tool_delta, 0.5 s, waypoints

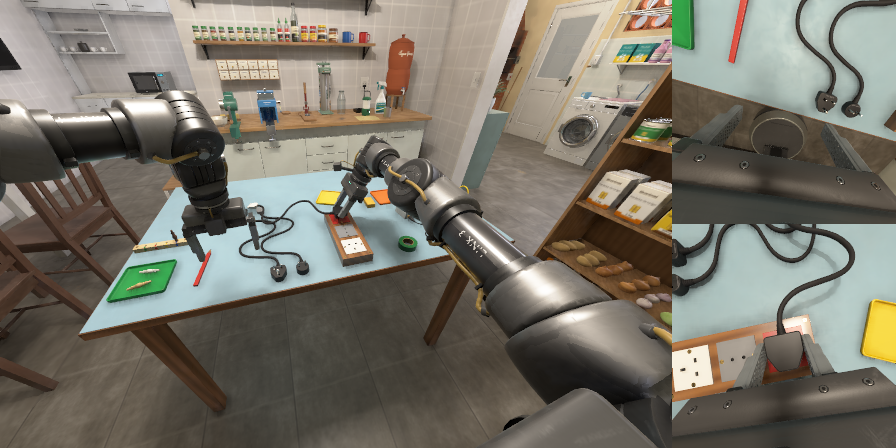R 13 427 671, -49 87 -7, -26 -7 96, 49. L -250 359 390, 0 100 0, 94 0 33, 110. Camera 497, 0 59 81, 100 0 0

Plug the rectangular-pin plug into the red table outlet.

R494499511500500500491 L500500500
